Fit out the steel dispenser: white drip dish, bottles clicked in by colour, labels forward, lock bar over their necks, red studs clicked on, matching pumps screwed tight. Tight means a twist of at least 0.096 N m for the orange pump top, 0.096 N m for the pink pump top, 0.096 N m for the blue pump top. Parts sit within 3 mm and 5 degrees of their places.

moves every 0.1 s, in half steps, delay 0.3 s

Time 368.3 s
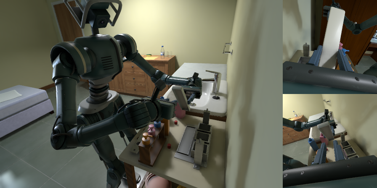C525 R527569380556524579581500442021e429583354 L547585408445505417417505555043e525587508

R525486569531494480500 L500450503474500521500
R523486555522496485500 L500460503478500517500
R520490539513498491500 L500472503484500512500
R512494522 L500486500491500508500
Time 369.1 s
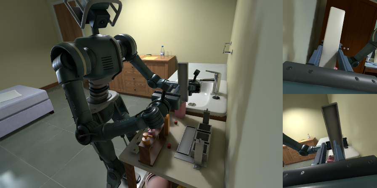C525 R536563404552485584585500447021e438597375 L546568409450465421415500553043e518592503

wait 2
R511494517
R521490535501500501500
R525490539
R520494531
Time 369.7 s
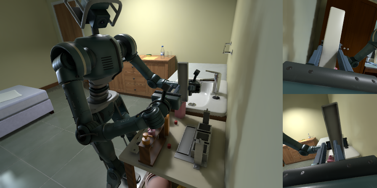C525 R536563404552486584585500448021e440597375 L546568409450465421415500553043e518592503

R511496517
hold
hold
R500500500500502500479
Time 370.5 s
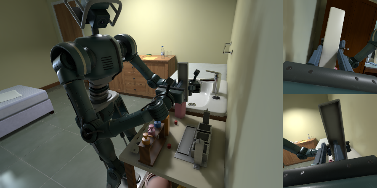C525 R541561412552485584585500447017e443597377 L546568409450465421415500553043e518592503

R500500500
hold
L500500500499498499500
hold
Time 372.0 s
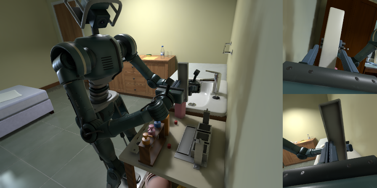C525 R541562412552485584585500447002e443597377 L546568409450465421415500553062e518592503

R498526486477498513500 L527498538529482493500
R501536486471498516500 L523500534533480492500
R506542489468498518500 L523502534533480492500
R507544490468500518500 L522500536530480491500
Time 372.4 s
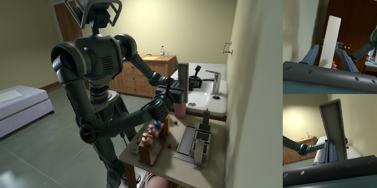C525 R541563411552491585585500447002e443596375 L553567419453471417413499550062e521591512

R507544493468500518500e512476475 L522500536530480491500
R506544495468498518500e516476479 L521500538533480492500
R506544495468498518500e518474478 L522500539533480492500
R507544493468498518500e519474480 L522500539532480490500
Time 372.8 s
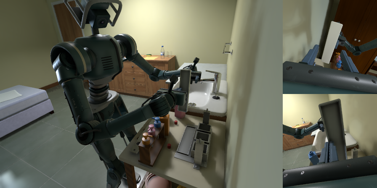C525 R542573408551521584586499448002e444589365 L558566428467499406406494533062e523585531

R506544495467498520500e523474484 L521500541532480490500e509458551
R506544495467500520500 L522500542531480493500
R505542493467500517500 L522500542531480493500
R505542493467498517500 L519500542532482490500
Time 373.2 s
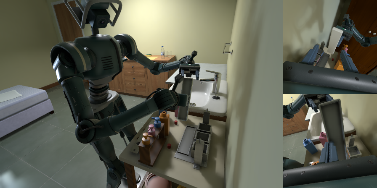C525 R543582406546544578586499450002e448585362 L563566435481521404402494518062e525578542

R505542493468498518500 L517498536527484491500
R505542493468498518500 L513498529522486494500
R505542493468500518500 L509500519514492498500
R505540493468500518500
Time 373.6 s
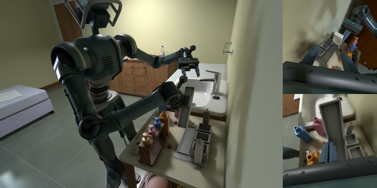C525 R544592405536570561587498451002e455578360 L567566446499546411400499501062e528565553

R502540493468498518500
R502540493468498518500
R502540493468498518500
R502538493468498518500
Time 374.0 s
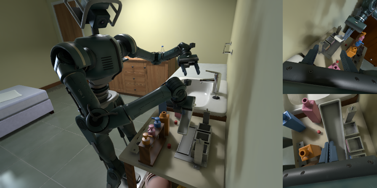C525 R545600403526586545587499451002e461574361 L569566449504553416400501496062e528563554

R502538493467498517500
R500538492467500517500
R500544492471500516500
R502554493478498512500e521506535
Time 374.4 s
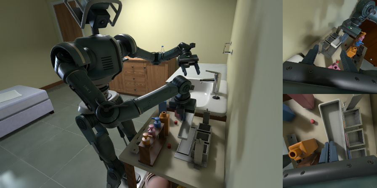C525 R546609401512597523588500453002e469570364 L569566449504553416400501496062e528563554

R502560496485498508500
R500556500
R500538500
R500518500
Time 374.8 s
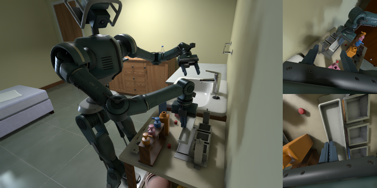C525 R546619399501600501589500454002e475568371 L569566449504553415400501496062e528563554

hold
hold
R500500500
hold
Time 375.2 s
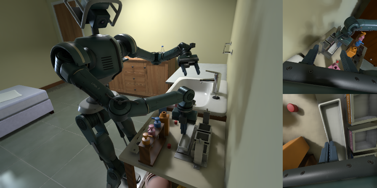C525 R546628399500600498589500454002e475570374 L569566449504553415400501496062e528563554

R500500500
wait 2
R501510501500502500500
R501520501
R500526500
R500524500
R500516500
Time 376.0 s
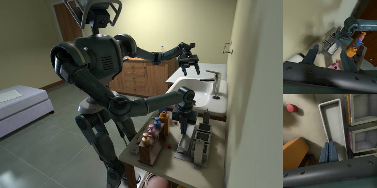C525 R546628399500600499589500454002e475571375 L569566449504553415400501496062e528563554

hold
hold
R499504499500500500512
hold
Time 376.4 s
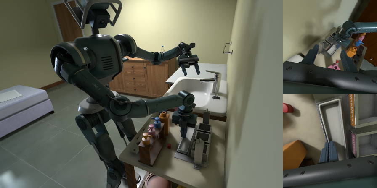C525 R546633399500600499589499453002e475572376 L569566449504553415400501496062e528563554

hold
R499502501
hold
hold
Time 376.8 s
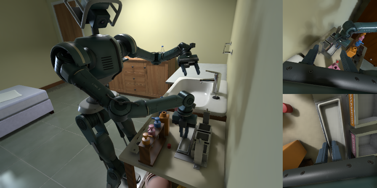C525 R546633399500600498589499453014e475572376 L569566449504553415400501496062e528563554

R494470497504502499500 L481522509501498499482
R491438490507506496516 L462548518503498500500
R483422472517512489500 L451566523503500500500
R474424456526516484500 L451578523503500500500
R467428446529516481500e425508430 L455586519506498500500
R467430446529516481500 L461584514506498500500
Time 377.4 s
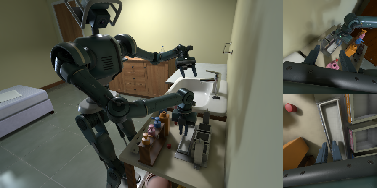C525 R545624398503600503587499451022e471571368 L564573451505554416400501495047e522562561

R467430446528518480500 L474568505
R466428445526518479500 L487548495503500500500
R464430443526518479500 L496524493
R466430442526516479500 L500508497
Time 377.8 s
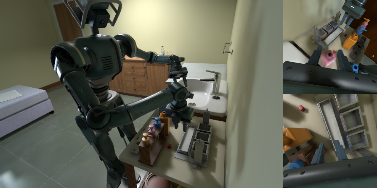C525 R539611388516597521581499441030e459572357 L555589455506557418400501494044e517562566

R467430443525516477500
R467430443524518476500
R466430442524518476500
R464430440522516474500e426494487
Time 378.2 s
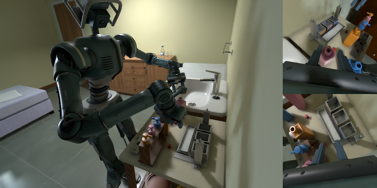C525 R530593374538585537571499430030e436570345 L554595454505558419400502494044e516565565

R467430441521516473500
R467432443520516474500
R474444454516514479500 L500500500
R483460467511510485500
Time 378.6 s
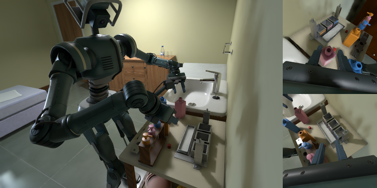C525 R524579363556570544562499422030e423569342 L554595454505558419400502494044e516565565

R492480483
R499494496501500499500
R500500500501500499500
hold
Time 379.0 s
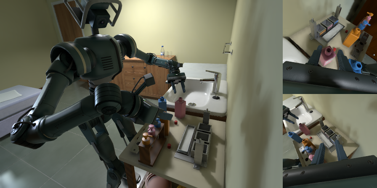C525 R518567353571555545554500416030e411567341 L554595454505558419400502494044e516565565

hold
L501522486
L501544475500502500500
L500550473
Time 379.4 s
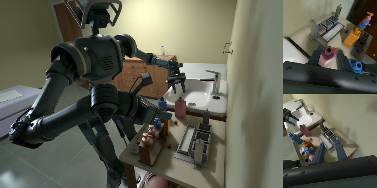C525 R518566352572553545553500415030e411567342 L554595454505558419400502494044e516565565

L501542477
L501524486
hold
hold
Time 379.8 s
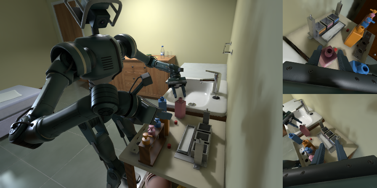C525 R518566352571553545553500415030e411567342 L554603450505558419400501495044e516571561

hold
L500500500500500500470
hold
hold
hold
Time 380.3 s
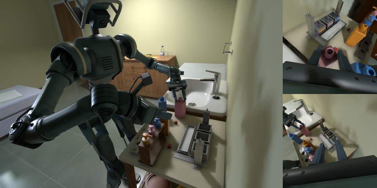C525 R518566352571553545553500415030e411567342 L554606448505558419400502495044e516573559

hold
hold
hold
hold
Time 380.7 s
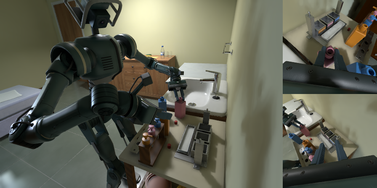C525 R518566352571553545553500415030e411567342 L554606448505558419400501495023e516573559

L504476483500496500500
L507452461500492500500
L514444433500488500500
L519452412499486499500
L521458402497486500500
L521462402499484501500
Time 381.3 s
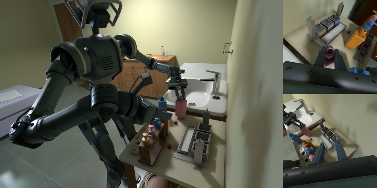C525 R518566352571553545553500415030e411567342 L555601444507558419400501492023e518574556

L520464400500484500500
L520468398499484499500
L521474399499484499500
L521480399500484500500
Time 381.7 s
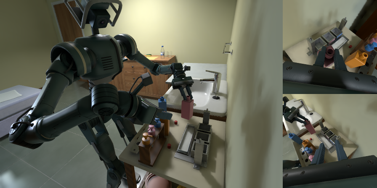C525 R518566352571554545553500415030e411567342 L560592424516558420402501481023e526581536

L520490400499486501500
L517502406499486501500
L513520437499490499500
L506532471499494499500
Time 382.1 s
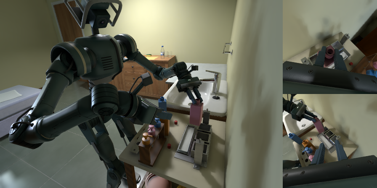C525 R518566352571554545553500415030e411567342 L564587402525558422405501470023e530582511

L505528493
hold
hold
hold
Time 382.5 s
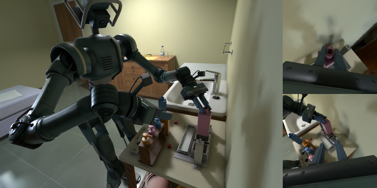C525 R518566352571553545553500415030e411567342 L567591387531557424407501462023e528582497

hold
L499508501
L499520501
L499536501
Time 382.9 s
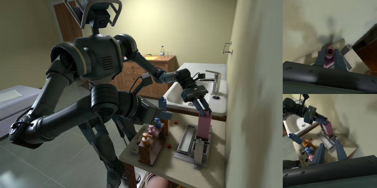C525 R518566352571553545553500415030e411567342 L567592387531557424407501462023e528582497

L499546501
L499552501
L499546499
L499528501
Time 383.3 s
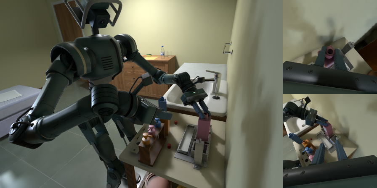C525 R518566352571553545553500415030e411567342 L567597387531557424407501462023e527584497

L499508501
hold
hold
L500518500
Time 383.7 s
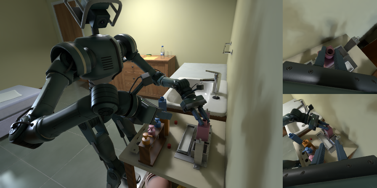C525 R518566352571553545553500415030e411567342 L567605387532557424407501463023e525586498

L500528500
L500540503
L500550503
L500550503507498505500
L500550503
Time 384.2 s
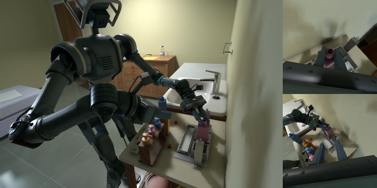C525 R517566353572553545553500415030e411567342 L567605387532555423407502463023e524587498

R504504496
hold
L499548501
L499536501
L499522501
L499508501
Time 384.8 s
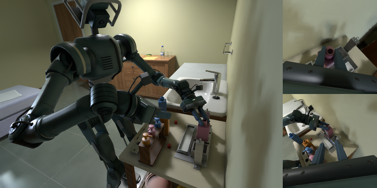C525 R517566353572553545553500415030e411567342 L567605387532553422407501463023e524587499

L499496501
L499492501
hold
hold
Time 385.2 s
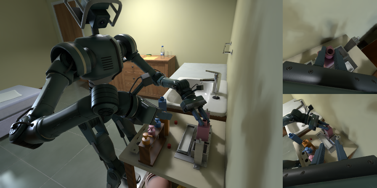C525 R518567352571553545553500415030e411567342 L567605387531556423407501463023e524587499

L499494501501498499519
hold
L499494501
hold
hold
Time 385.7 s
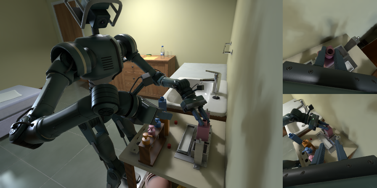C525 R518566352571553545553500415030e411567342 L567604387531557424407501462029e525586498

hold
hold
hold
L489476515500504500500
L476454533500506500503
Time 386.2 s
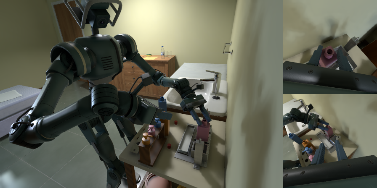C525 R518566352571553545553500415030e411567342 L567604387532557425408501462042e525586498

L453456549500512500500
L428472558501518501500
L415480561501520501500
L412484561500522500500
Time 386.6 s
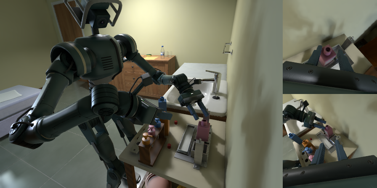C525 R518566352571553545553500415030e411567342 L563598392530557424406501465045e526586502

L412490561500522500500
L412494558500522500500
L411496557499522501500
L414502551499520501500
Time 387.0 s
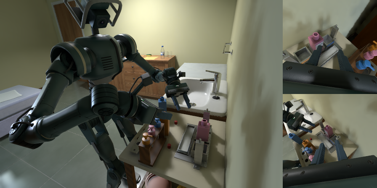C525 R518566352571553545553500416030e411567342 L545593405518558420402502479045e525587516

L439514531501516501500
L466522510501510501500
L484518501
L494508500500502500500
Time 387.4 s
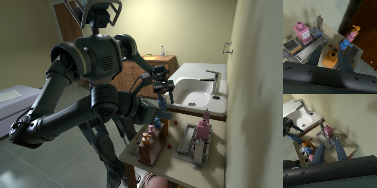C525 R518566353571553545553500416030e411567342 L526593417505557418400501495045e520587532

hold
hold
hold
L501522486
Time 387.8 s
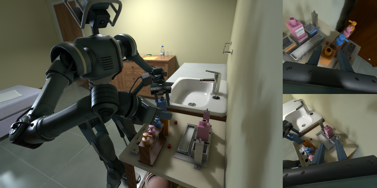C525 R518566352571553545553500415030e411567342 L524596417503557418400501497045e519588533

L501542475
L500550473
L501542477
L499524487
L502508496
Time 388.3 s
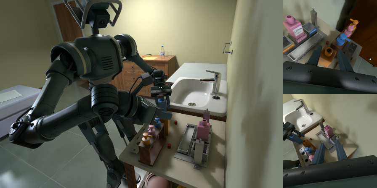C525 R518566352571553545553500415030e411567342 L524600414503558418400501497045e518590531

hold
hold
L500498500500500500469
hold
